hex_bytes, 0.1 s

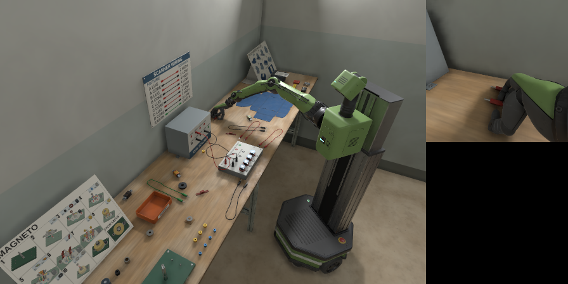R 8 1062 1659, -25 87 -42, -86 0 51, 13, tips 17 27 106, 17 67 108, 6 44 74, -10 41 66. Base. Camera 1059, -1 61 79, 100 1 0

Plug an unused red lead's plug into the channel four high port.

8008088017FA7F47FDDC68008008008037ED800800800800800800800800800800
